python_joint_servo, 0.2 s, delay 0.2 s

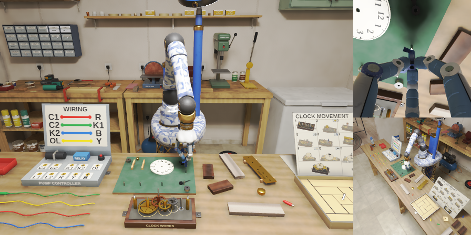R joints -7 21 6 121 -4 38 -64, 434 85 96, 0 0 -100, 18 98 0, 8, tips 0 -12 147, 11 6 146, -10 7 147. Torso joints 579. Base. Camera 1315 72 651, -93 -3 -38, -3 100 0
arm.servo_j([-0.126, 0.368, 0.112, 2.114, -0.066, 0.658, -1.111])
arm.gripper.move(0.008)
arm.move_thumb(0.000, -0.012, 0.147)
arm.move_index(0.011, 0.006, 0.146)
arm.move_middle(-0.010, 0.007, 0.147)
torso.move(0.579)
base.move(0.000, 0.000, 0.000)

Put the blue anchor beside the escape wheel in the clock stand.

arm.servo_j([-0.107, 0.320, 0.121, 2.013, -0.052, 0.808, -1.136])
arm.gripper.move(0.000)
arm.move_thumb(0.000, -0.007, 0.145)
arm.move_index(0.005, 0.003, 0.143)
arm.move_middle(-0.004, 0.001, 0.144)
